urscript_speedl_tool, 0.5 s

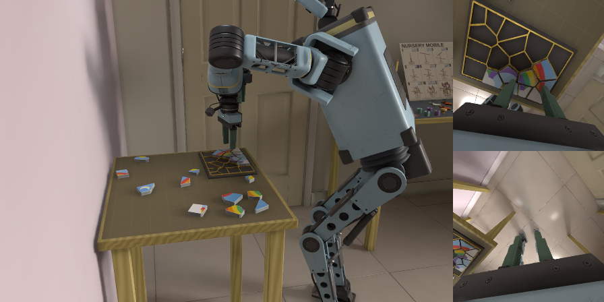R 61 390 1664, 0 100 -1, 39 1 92, 27. L 7 478 1349, 0 100 0, -40 0 92, 52. Base. Camera 542, 0 35 94, 100 1 0

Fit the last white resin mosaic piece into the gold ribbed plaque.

speedl(in_tool([0.000, 0.000, 0.000, 0.00, 0.00, 0.00]), a=5) # right
rq_move(191) # right
speedl(in_tool([0.000, 0.000, -0.051, 0.00, 0.00, 0.00]), a=5) # left
rq_move(134) # left
set_base([0.000, 0.000, 0.000])
